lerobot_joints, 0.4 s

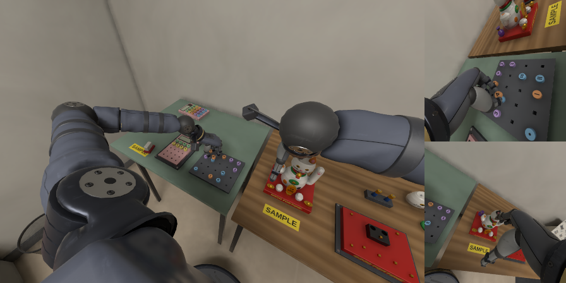R joints 107 5 -90 110 -110 95 -76, 433 85 270, 0 0 -100, 100 0 0, 96, tips 15 -12 123, 21 106 124, 4 106 125, -13 107 122, -28 104 102. L joints 55 85 -77 110 87 -32 -12, 463 365 59, 2 -1 -100, -83 56 -3, 5, tips 15 -32 124, 16 -60 125, 6 -44 69, -9 -40 61, -21 -39 55. Torso joints 686. Base. Camera 112 55 601, 53 49 -69, 67 -74 0
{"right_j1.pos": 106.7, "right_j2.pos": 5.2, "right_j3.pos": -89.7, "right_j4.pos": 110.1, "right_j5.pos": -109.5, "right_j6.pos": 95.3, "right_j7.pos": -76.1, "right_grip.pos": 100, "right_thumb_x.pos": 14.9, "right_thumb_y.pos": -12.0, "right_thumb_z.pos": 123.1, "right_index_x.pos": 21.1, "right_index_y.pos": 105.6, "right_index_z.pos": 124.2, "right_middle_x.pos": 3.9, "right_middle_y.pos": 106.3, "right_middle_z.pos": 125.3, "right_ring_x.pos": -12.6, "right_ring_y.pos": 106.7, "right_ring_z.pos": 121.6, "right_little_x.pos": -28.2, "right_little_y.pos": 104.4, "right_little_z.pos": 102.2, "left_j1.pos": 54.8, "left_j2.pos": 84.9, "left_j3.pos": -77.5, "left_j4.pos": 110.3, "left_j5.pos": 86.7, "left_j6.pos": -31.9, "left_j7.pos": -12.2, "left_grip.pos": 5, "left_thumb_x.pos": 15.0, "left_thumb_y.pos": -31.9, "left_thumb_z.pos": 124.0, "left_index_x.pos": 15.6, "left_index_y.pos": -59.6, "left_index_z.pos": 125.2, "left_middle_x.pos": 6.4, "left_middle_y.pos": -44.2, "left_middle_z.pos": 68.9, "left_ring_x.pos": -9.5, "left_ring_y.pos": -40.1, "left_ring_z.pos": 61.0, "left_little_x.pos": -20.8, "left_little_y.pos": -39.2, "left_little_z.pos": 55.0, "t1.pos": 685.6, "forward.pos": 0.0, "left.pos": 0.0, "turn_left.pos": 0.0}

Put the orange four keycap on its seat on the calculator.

{"right_j1.pos": 106.7, "right_j2.pos": 5.2, "right_j3.pos": -89.7, "right_j4.pos": 110.1, "right_j5.pos": -109.5, "right_j6.pos": 95.3, "right_j7.pos": -76.1, "right_grip.pos": 100, "right_thumb_x.pos": 14.9, "right_thumb_y.pos": -12.0, "right_thumb_z.pos": 123.1, "right_index_x.pos": 21.1, "right_index_y.pos": 105.6, "right_index_z.pos": 124.3, "right_middle_x.pos": 3.9, "right_middle_y.pos": 106.3, "right_middle_z.pos": 125.3, "right_ring_x.pos": -12.6, "right_ring_y.pos": 106.7, "right_ring_z.pos": 121.6, "right_little_x.pos": -28.2, "right_little_y.pos": 104.3, "right_little_z.pos": 102.2, "left_j1.pos": 51.5, "left_j2.pos": 94.3, "left_j3.pos": -78.3, "left_j4.pos": 102.0, "left_j5.pos": 117.3, "left_j6.pos": -31.2, "left_j7.pos": -46.8, "left_grip.pos": 0, "left_thumb_x.pos": 16.1, "left_thumb_y.pos": -45.5, "left_thumb_z.pos": 120.0, "left_index_x.pos": 17.6, "left_index_y.pos": -45.6, "left_index_z.pos": 120.2, "left_middle_x.pos": 6.4, "left_middle_y.pos": -44.2, "left_middle_z.pos": 65.5, "left_ring_x.pos": -9.9, "left_ring_y.pos": -40.6, "left_ring_z.pos": 57.5, "left_little_x.pos": -20.8, "left_little_y.pos": -39.7, "left_little_z.pos": 52.8, "t1.pos": 685.6, "forward.pos": 0.0, "left.pos": 0.0, "turn_left.pos": 0.0}
